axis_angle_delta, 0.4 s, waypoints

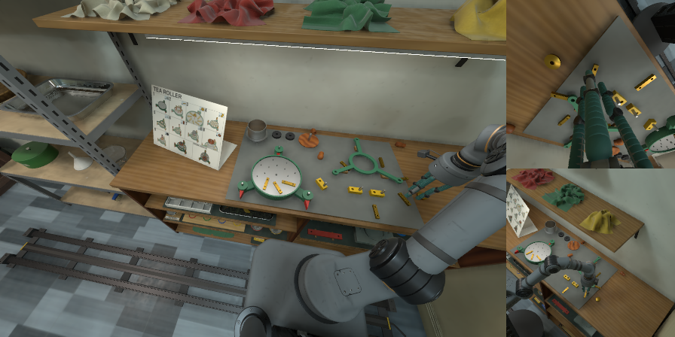R 448 -399 63, 0 1 -100, -100 9 0, 30. Base. Camera 12 182 675, 58 11 -81, 18 -98 0

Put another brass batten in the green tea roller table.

position: -0.1 0.0 -3.6; rotation: -0.85 -0.53 0.03 0.5
base: 0.0 0.0 0.0
